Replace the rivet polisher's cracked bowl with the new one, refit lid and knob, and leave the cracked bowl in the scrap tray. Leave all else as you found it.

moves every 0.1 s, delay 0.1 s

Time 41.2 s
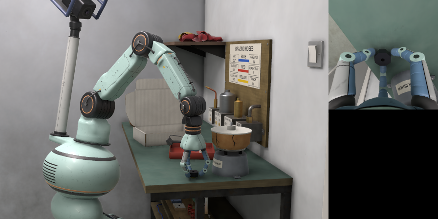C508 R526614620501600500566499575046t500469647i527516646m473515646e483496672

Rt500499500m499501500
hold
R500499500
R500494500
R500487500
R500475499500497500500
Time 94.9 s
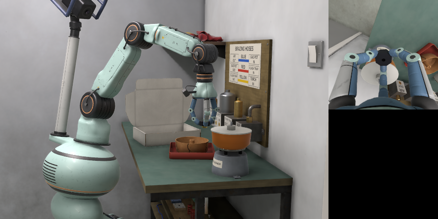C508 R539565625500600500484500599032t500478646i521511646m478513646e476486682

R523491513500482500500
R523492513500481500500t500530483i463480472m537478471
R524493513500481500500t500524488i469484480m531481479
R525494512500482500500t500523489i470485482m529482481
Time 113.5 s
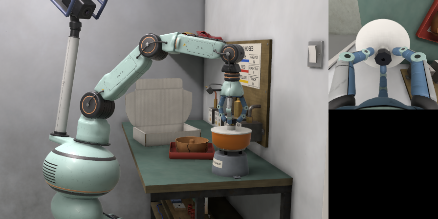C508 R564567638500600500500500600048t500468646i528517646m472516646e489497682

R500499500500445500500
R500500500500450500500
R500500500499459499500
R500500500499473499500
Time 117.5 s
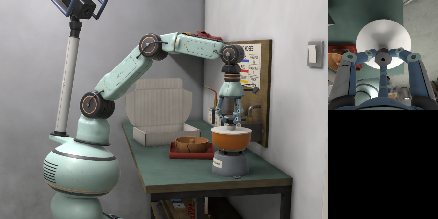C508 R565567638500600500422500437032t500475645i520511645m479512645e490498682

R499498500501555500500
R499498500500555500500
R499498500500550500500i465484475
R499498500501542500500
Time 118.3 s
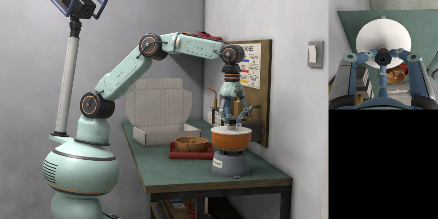C508 R565568638500600501407500537032t500475645i520512645m478512645e490497682

Rt500523489i472487483m527482482
Rt500508497i490495496m510493496
Rt500499500i501500500m499500500
Rt500497500i503501500m498501500
Rt500498500i502502500m498501500
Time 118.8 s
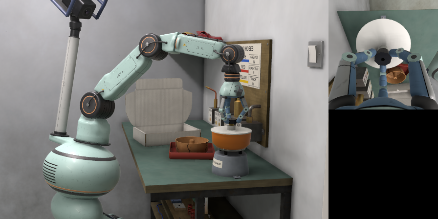C508 R564567638500600501407500537039t500472646i522512645m476513646e490497682

hold
hold
hold
R500501500500498500500
R500501500500486500500
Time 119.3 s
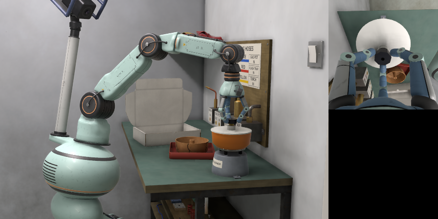C508 R564567638500600501407500537040t500471646i523514645m475513646e489497682

R500500500500472500500
R500500500499459500500
R500500500499450500500
R500500500500445500500i502501500m499501500
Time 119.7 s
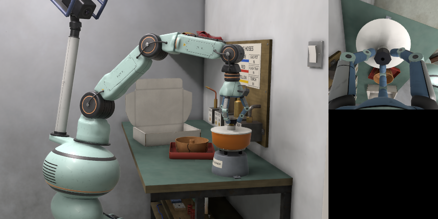C508 R564567638500600500401500489040t500471646i523514645m475513646e490497682

R500500500500445499500
R500500500500445499500
R500499500500445500500t500499500i502501500m499501500
R500500500499446500500t500498501i503501501
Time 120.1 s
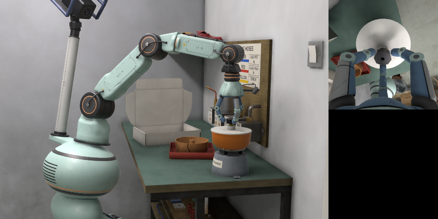C508 R564567638500600501442501419042t500471646i525515645m474514646e490498682

R500500500499446499500t500498501m499502501
R500500500500445499500i502501501
R500500500500445500500t500499500m499501501
R500500500499445500500t500499500
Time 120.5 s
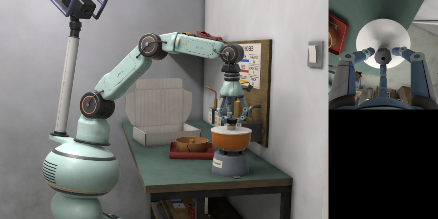C508 R564567638500600501521501402047t500469647i527516646m473516647e490497682

R500500500499445500500
R500500500500446500500
R500501500500445500500
R500500500500445500500
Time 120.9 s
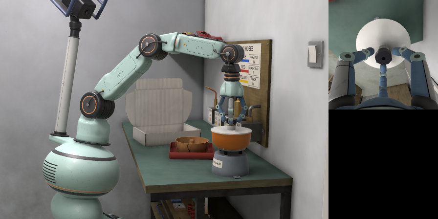C508 R564567638500600501587500450048t500468647i527516646m472516647e490498682

R500499500499445500500
R500500500499446499500
R500500500500445499500
R500500500500445500500
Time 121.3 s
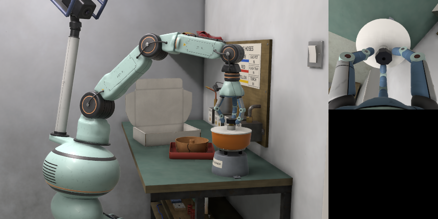C508 R564567638500600501591499540048t500468647i527516646m472516647e489497682

R500500500499445500500
R500500500499445500500
R500500500499445500500
R500500500500446499500
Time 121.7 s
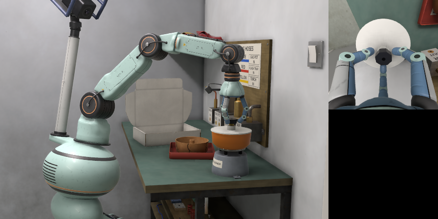C508 R564567638500600500531500595048t500468647i527516646m472516647e490498682

R500500500500445499500
R500500500499445500500
R500500500499447500500
R500500500500454500500
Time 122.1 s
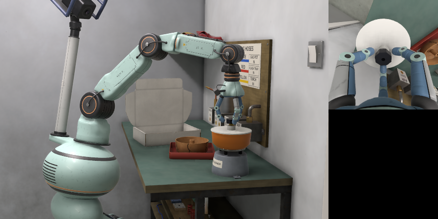C508 R564567638500600500452500588048t500468647i527516646m472516647e490498682

R500500500500464500500
R500500500500480499500
hold
hold
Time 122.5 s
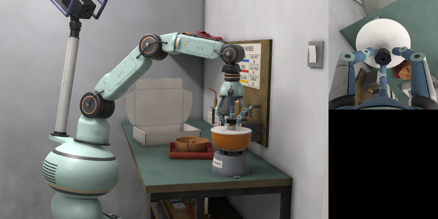C508 R564567638500600501425500566048t500468647i527516646m472516647e489497682

hold
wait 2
R500501500
hold
hold
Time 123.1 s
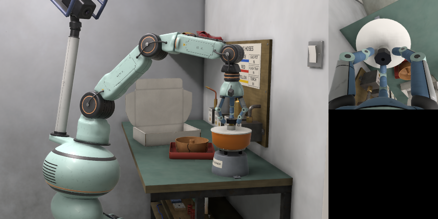C508 R564567638500600501425500567048t500468647i527516646m472516647e489497682

hold
Rt500512500i490494500m510494500
hold
Rt500503499i496498499m505497498
Rt500513493i483490491m518489490
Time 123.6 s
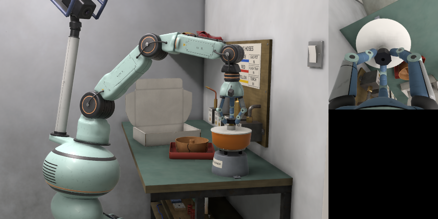C508 R564567638500600501426500567036t500474647i523513647m477513648e489497682

Rt500525486i469482479m532481478
Rt500532481i462478470m539477469
R500499500500507500500
R500499500500520500500
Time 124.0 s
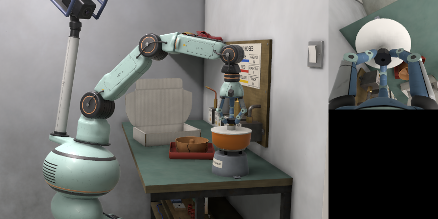C508 R564568638500600501428500570032t500476645i520512645m479513646e490497682

R499498500500535501500
R499498500500547501500
R500499500500553500500
R499499499500554500500
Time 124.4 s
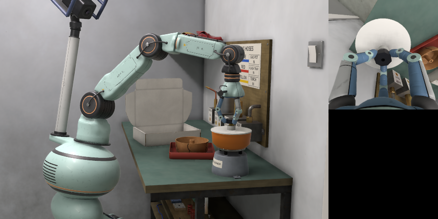C508 R564568638500600500485500599032t500476645i521512645m480513646e489497682

R499498499501555500500
R500498499501555501500
R499498499501555501500
R499498499500555500500i463477471m536475470
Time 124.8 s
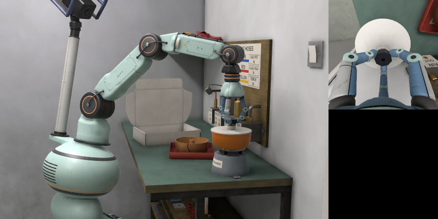C508 R564568639500600501564499577032t500477645i521513646m480514646e490497682

R499498499500554500500
R499498499501554501500
R499498499501555501500
R499498499500555500500
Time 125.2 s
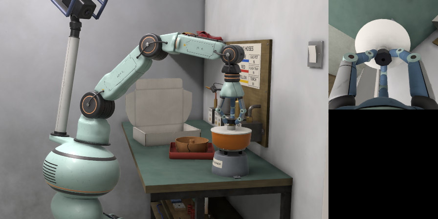C508 R565568639500600501600500506032t500477645i521512646m480514646e490498682

R499498499500556500500
R499498499501555500500
R499498499501555500500
R498498499501554500500
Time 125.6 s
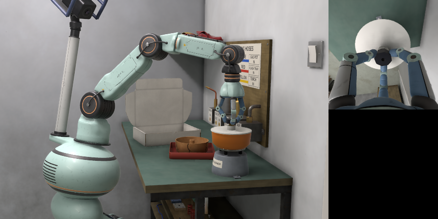C508 R565568638500600500571500429032t500476645i521512646m480513645e490497682

R498498499501554500500i462478470m535474471
R499498499501555500500
R499498500501555501500
R499498500500555501500
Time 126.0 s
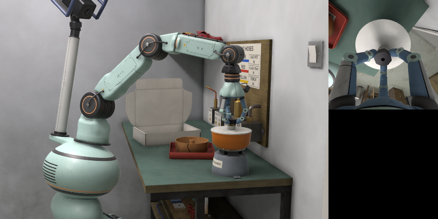C508 R565568638500600501495501400032t500476645i521512646m480513645e490498682

R499498500500554500500
R499498500500556500500
R499498500501556500500
R499498500501554500500
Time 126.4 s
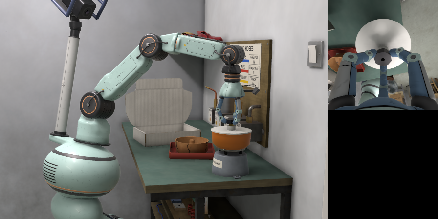C508 R565568638500600501417500444032t500476645i521512646m480513645e490498682

R499498500500555500500
R499498500500555500500m534474471
R499498500500551500500
R500498500501541500500
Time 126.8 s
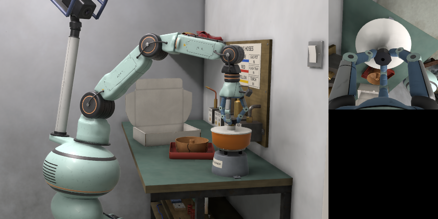C508 R564568639500600500401500511032t500475645i522510646m481513645e490497682

R500498499500527500500
R499498499500513500500i460482470m531471472
R499498499500504500500
hold
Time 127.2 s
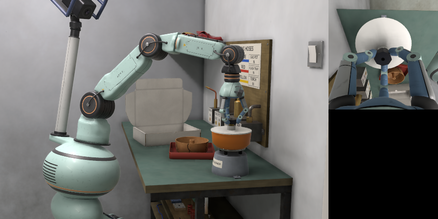C508 R564568639500600500406500535032t500475645i523509646m482514645e490497682

hold
Rt500517493i477490488m519485489
Rt500501500i499500500m501500500
Rt500498500i501501500m498501500
Rt500496500i503502500m497501500
Rt500496499m497501499
